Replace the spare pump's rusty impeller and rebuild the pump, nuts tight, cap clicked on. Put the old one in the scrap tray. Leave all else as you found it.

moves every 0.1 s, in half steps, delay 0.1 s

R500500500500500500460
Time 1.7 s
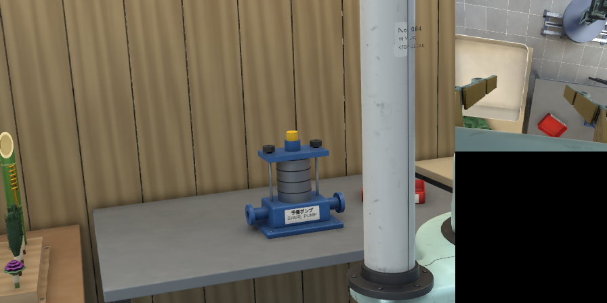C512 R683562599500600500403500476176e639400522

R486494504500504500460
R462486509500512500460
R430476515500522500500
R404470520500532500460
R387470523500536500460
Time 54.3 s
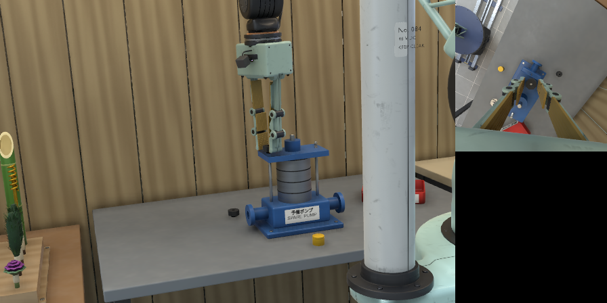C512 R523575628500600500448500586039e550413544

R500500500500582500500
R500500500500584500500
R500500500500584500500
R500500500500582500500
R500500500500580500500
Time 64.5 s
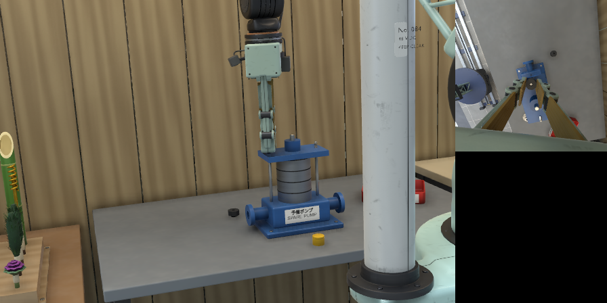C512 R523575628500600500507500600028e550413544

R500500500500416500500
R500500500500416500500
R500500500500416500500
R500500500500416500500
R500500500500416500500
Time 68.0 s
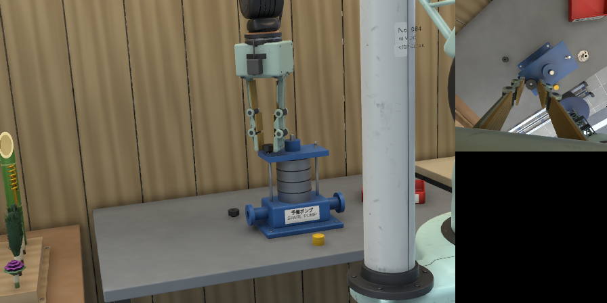C512 R523575628500600500586500449039e550413544

R500500500500570500500
R500500500500582500500
R500500500500584500500
R500500500500584500500
R500500500500584500500
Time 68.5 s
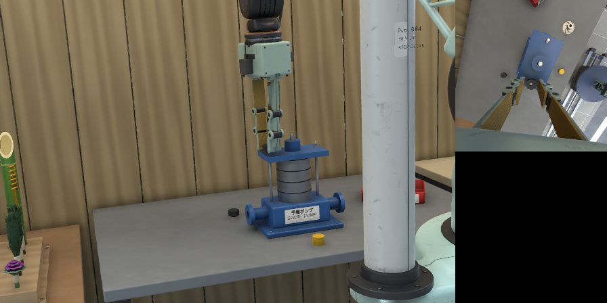C512 R523575628500600500530500405039e550413544

R500500500500584500500
R500500500500582500500
R500500500500582500500
R500500500500584500500
R500500500500584500500
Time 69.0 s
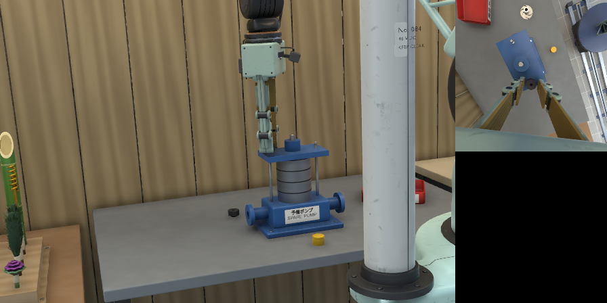C512 R523575628500600500462500407039e550413544

R500500500500582500500
R500500500500582500500
R500500500500584500500
R500500500500584500500
R500500500500582500500
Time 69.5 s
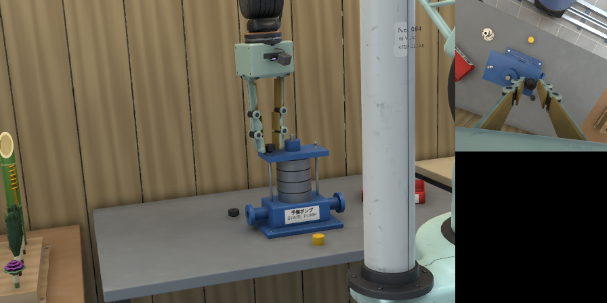C512 R523575628500600500406500467039e550413544

R500500500500582500500
R500500500500584500500
R500500500500584500500
R500500500500584500500
R500500500500582500500
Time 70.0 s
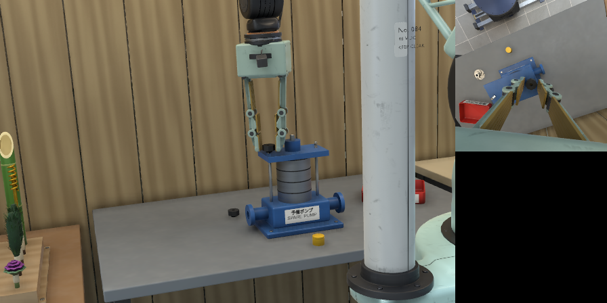C512 R523575628500600500409500542039e550413544

R500500500500582500500
R500500500500584500500
R500500500500584500500
R498500501500582500500
R498500501500582500500
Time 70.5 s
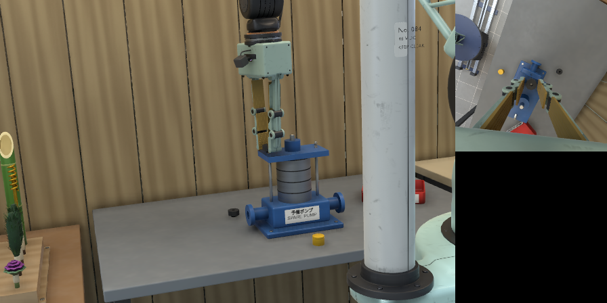C512 R522575628500600500463500593039e550413544

R500500500500584500500
R500500500500584500500
R500500500500582500500
R500500500500576500500
R500500500502564499480
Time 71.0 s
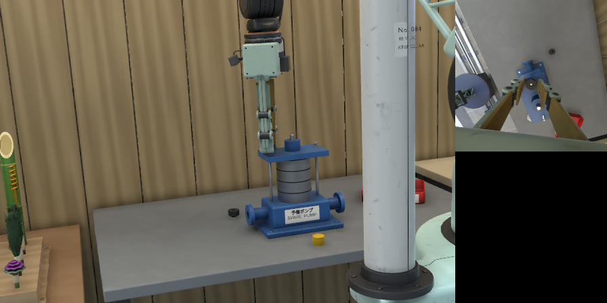C512 R522575628500600500530500595039e550413544

R500500500502536499500
R500500500500512500500
hold
hold
hold
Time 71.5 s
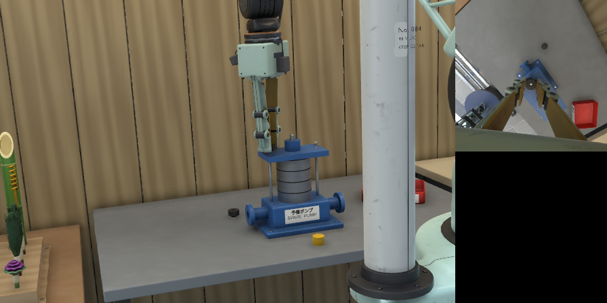C512 R522575628500600500551500586028e550413544

R500500500500488500500
R500500500500458500500
R500500500500430500500
R500500500500418500500
R500500500500418500500
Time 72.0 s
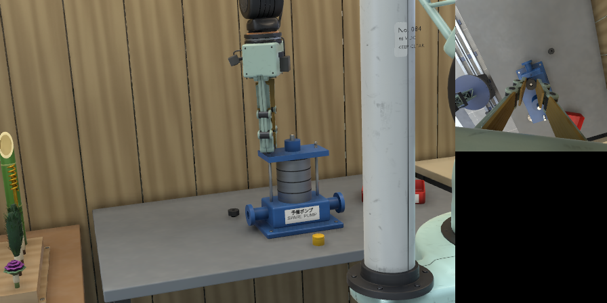C512 R522575628500600500511500599028e550413544

R500500500500418500500
R500500500500416500500
R501500502500416500500
R501500502500416500500
R501500502500416500500
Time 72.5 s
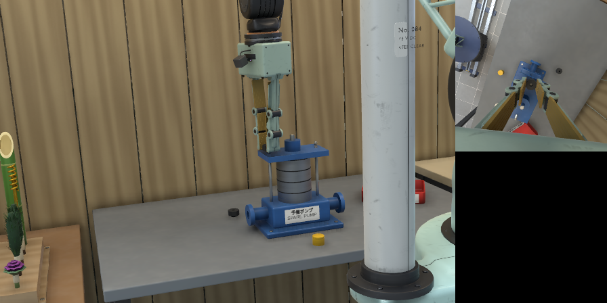C512 R522575628500600500439500579028e550413544

R501500502500418500500
R501500502500418500500
R501500502500416500500
R501500502500416500500
R501500502500416500500
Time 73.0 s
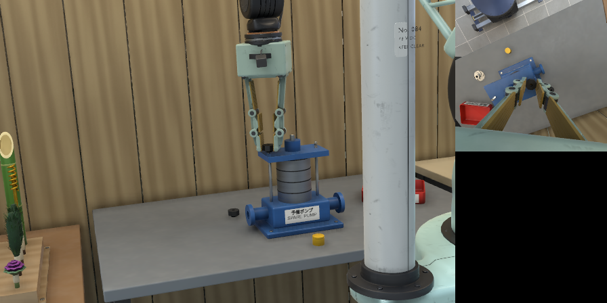C512 R522575628500600500402500522028e550413544

R501500502500418500500
R499500503500418500500
R499500503500416500500
R499500503500416500500
R499500503500416500500
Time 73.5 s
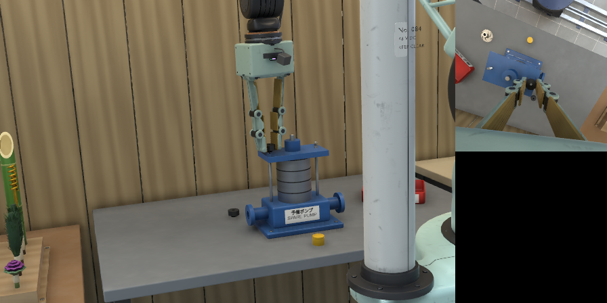C512 R523575628500600500419500442028e550413544

R498500501500416500500
R498500501500416500500
R498500501500418500500
R498500501500418500500
R498498501500416500500
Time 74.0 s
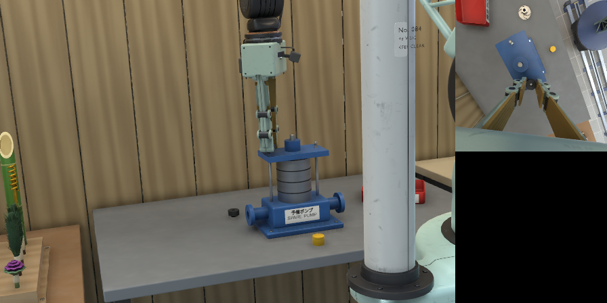C512 R523575628500600500481500402028e550413544

R498498501500416500500
R498496501500418500500
R498494501500416500500
R498494501500416500500
R498492501500416500500
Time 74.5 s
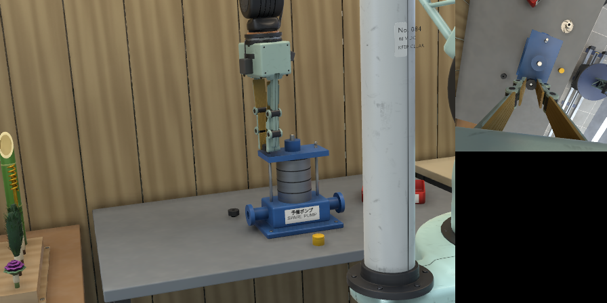C512 R523575628500600500549500413028e550413544

R498490501500418500500
R500490500500418500500
R500496500500440500500
R500500500500472500500
hold
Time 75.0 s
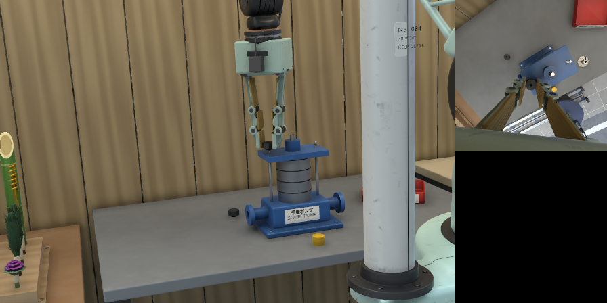C512 R522574629500600500592500460028e550412543

hold
R500498500
R500476500
R496454502
R481446507500504500500
R457458516498510501500
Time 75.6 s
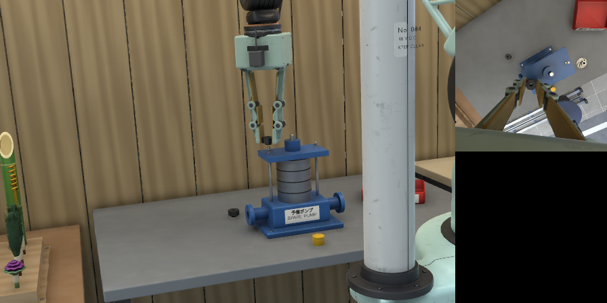C512 R522567629500600501592500460028e551409540

R424476526497516499500
R400496537499518498500
R399532538502520499500
R411566532503520501500
R430598526502520504500
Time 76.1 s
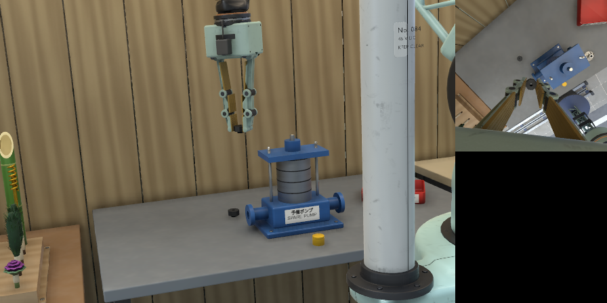C512 R503564636502600499586498448028e540417544

R447616520502520504500
R466630513504522505500
R477634506504522505500
R485636505505522502500
R490634502503522501500
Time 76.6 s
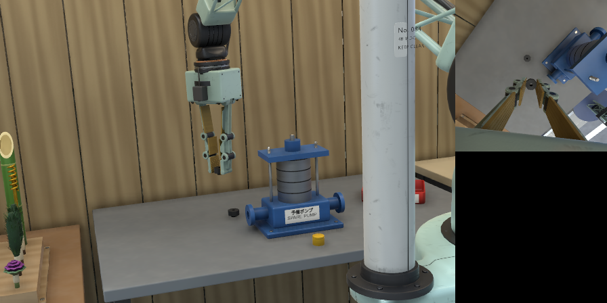C512 R491594640501600499574499433028e529438556

R496624500503518501500
R500606500503512503500
R502576499
R502544499
R500516500
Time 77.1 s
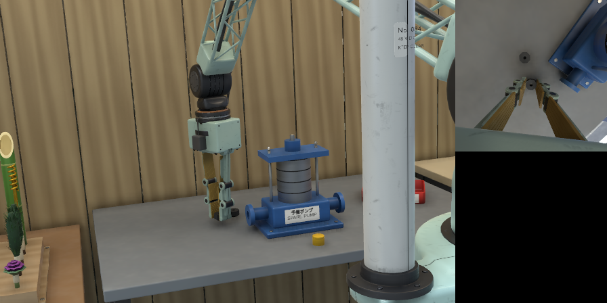C512 R489623641500600499565499424028e525456565

R500504500
hold
hold
R500502500500500500517
hold
hold
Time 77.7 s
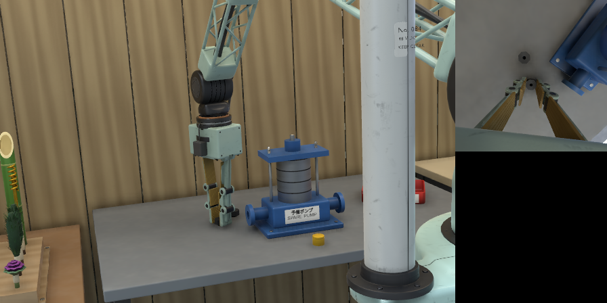C512 R489625641500600500565500424036e525457565

hold
R500496500
R500474500
R500446500500500500540
R502410499500506500540
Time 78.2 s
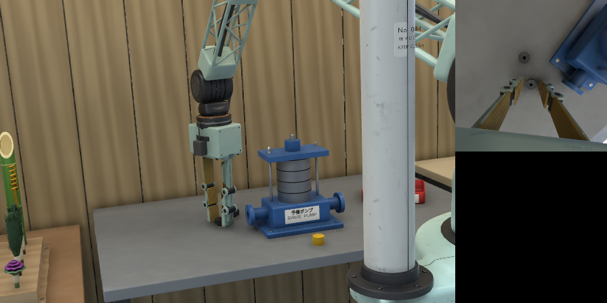C512 R489622641500600500565500424046e525453563

R504390498499512498540
R508376498497516499540
R511374499497518499540
R521376497497518499529
R529378496497518499500
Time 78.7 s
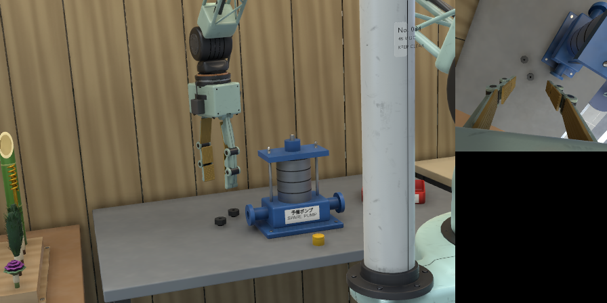C512 R491595641500600501556501417096e530437556

R543384493497518499500
R559392490497518499500
R579410486497518499500
R598430483497518499500
R612460481497518499500
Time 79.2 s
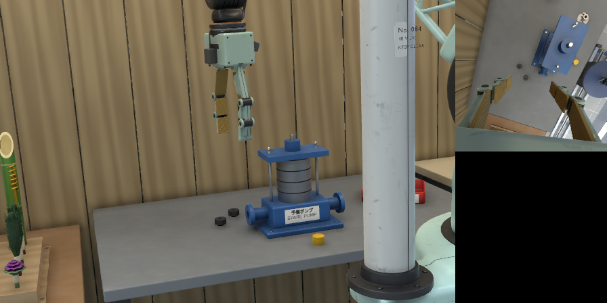C512 R504566638499600501542501409110e541418545

R621484480497520499500
R617508481497518497500
R604522483497516497500
R569536488497512497500
R537550494
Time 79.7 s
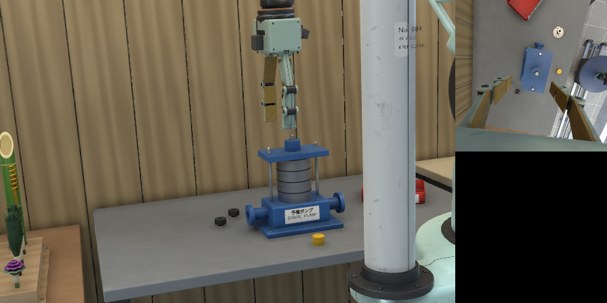C512 R533563633499600501527501404110e558408541

R512568497498502496500
R502574499
R500556500
R500536500501500497469
R501512497
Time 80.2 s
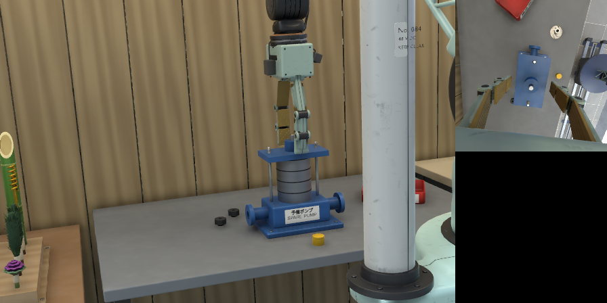C512 R537578632500600499524499403110e559414547

hold
hold
R500500500
hold
hold
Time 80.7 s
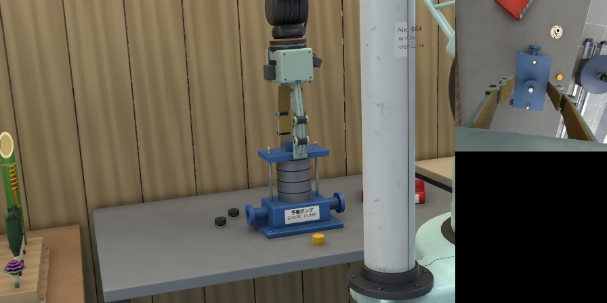C512 R538580632500600500524500403089e558415548

hold
R499484503
R499462503
R500428500
R500404500
R498410510
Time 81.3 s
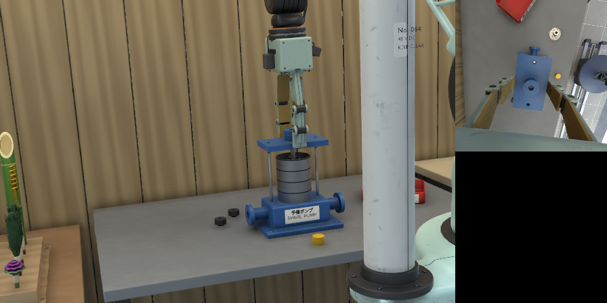C512 R538568632500600500524500403089e559409543

R494434525
R486462559
R476478592
R473502609
R475530604
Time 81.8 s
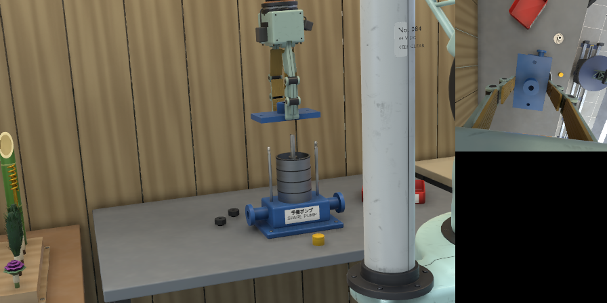C512 R534558646501600498524497403089e558413546

R480562591
R482592575
R486612555
R490620540
R494624525
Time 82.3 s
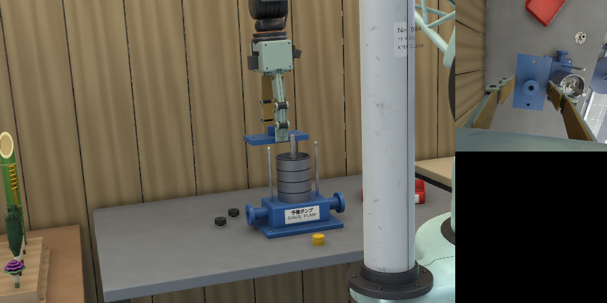C512 R529583667501600498524498403089e553443567

R495626518
R498626510
R498624505
R500614500
R500598500
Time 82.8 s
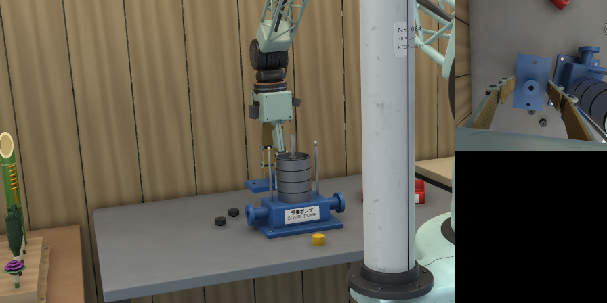C512 R529613670501600499524499403089e551459576

R501564497
R500534500
R501510497
hold
hold
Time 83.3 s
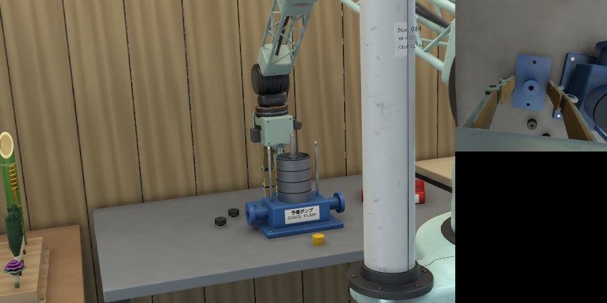C512 R529625670500600500524500403089e551469579

R500502500500500500516
hold
hold
hold
R499486498
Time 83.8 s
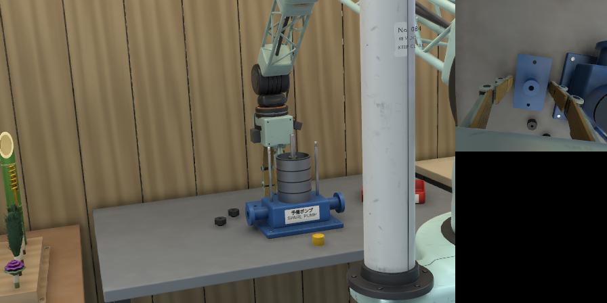C512 R529626670500600500524500403106e550469579

R499462498
R500428500
R500400500
R501380497
R501372493
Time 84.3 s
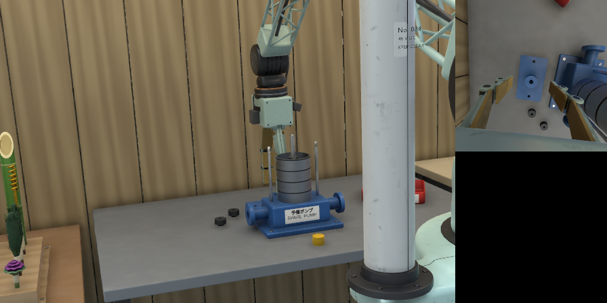C512 R529606670500600501524501403106e552455574

R503374488
R505376482
R508378470
R511384457
R514398441
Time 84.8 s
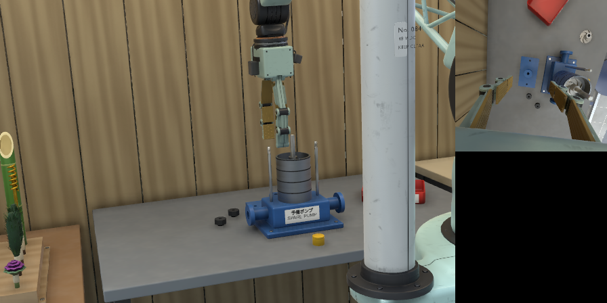C512 R530574663500600501524501403106e555433561

R518418424
R523448406
R527478391
R526504393496500500500
R521524416
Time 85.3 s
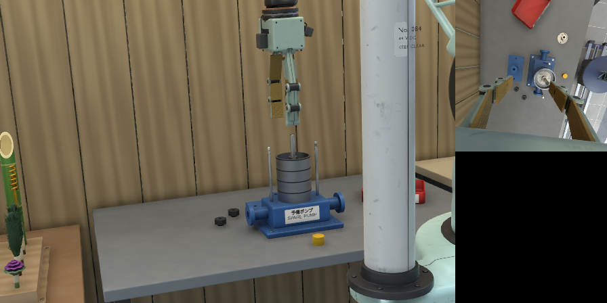C512 R536562639500600502524502403106e559410543

R513546448
R506568475
R501582493
R500588500
R500576500
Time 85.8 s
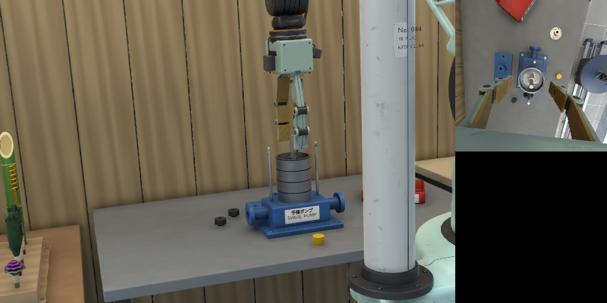C512 R537577632500600500524500403106e559412545

R500552500
R501524497500500500469
hold
hold
hold
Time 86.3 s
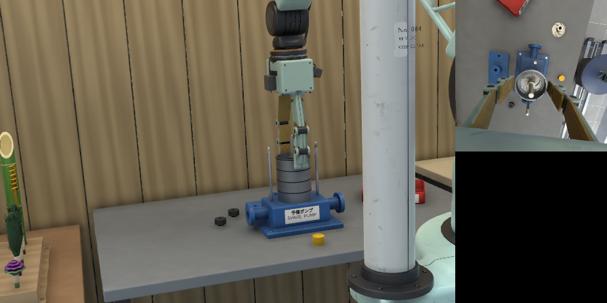C512 R538586632500600499524499403085e557419551

hold
hold
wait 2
R500486500
R500466500
R500436500
